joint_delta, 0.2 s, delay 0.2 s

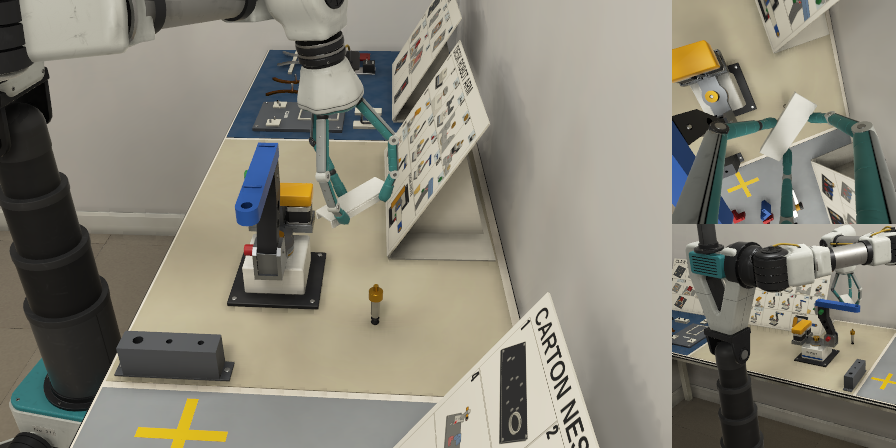R joints 93 38 -99 108 81 -77 111, 611 -108 220, 17 4 -99, 76 -65 10, 58, tips 0 -19 199, 35 27 200, -34 27 200. Torso joints 421. Base. Camera 764 -874 686, -19 82 -55, 98 22 -1

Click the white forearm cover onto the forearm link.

R573595505709503478240485t500511497i500494500m501493500 B500500500
